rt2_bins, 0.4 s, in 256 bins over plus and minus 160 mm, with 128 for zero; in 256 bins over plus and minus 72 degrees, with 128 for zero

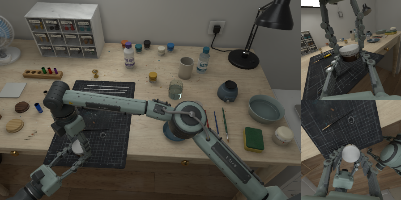R 667 8 104, 0 0 -100, -99 -17 1, 58. L 666 16 68, 15 -99 0, -99 -15 -1, 49. Camera 234 84 755, 49 -45 -75, -67 -74 1

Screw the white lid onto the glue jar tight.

0 128 128 128 128 128 128 149 128 128 128 128 128 129 96
